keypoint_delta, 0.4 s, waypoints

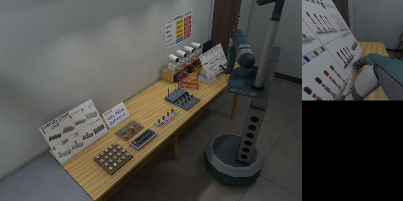R 655 1211 2067, -50 72 48, 71 3 70, 96, tips 14 -13 123, 21 106 124, 4 106 125. Base. Camera 1243, -4 59 81, 100 6 0

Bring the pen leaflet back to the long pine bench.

R494503506497495503497495503t503501501i501500500m500500500
